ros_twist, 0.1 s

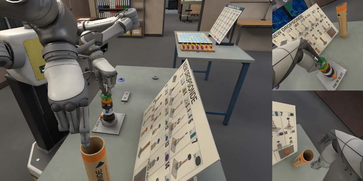R 711 -384 312, 0 0 -100, 70 -71 0, 48, tips 11 7 134, 16 95 135, 7 47 80, -11 43 71. L 540 -74 186, 2 -14 -99, -98 18 -4, 3, tips 16 -37 134, 18 -63 136, 7 -48 68, -11 -46 60. Base. Camera 933 -574 566, -37 77 -52, 90 43 -1

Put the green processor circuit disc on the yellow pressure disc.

right_twist: {linear: {x: 0.000, y: 0.000, z: 0.000}, angular: {x: 0.00, y: 0.00, z: 0.00}}
right_gripper: {position: 0.048}
right_thumb: {thumb_x: 0.000, thumb_y: 0.000, thumb_z: 0.000}
right_index: {index_x: 0.000, index_y: 0.000, index_z: 0.000}
right_middle: {middle_x: 0.000, middle_y: 0.000, middle_z: 0.000}
right_ring: {ring_x: 0.000, ring_y: 0.000, ring_z: 0.000}
left_twist: {linear: {x: -0.001, y: -0.001, z: -0.009}, angular: {x: 0.00, y: 0.00, z: 0.00}}
left_gripper: {position: 0.000}
left_thumb: {thumb_x: -0.020, thumb_y: 0.052, thumb_z: 0.019}
left_index: {index_x: -0.006, index_y: -0.052, index_z: 0.017}
left_middle: {middle_x: 0.000, middle_y: 0.000, middle_z: 0.000}
left_ring: {ring_x: 0.000, ring_y: 0.000, ring_z: 0.000}
cmd_vel: {linear: {x: 0.000, y: 0.000}, angular: {z: 0.00}}
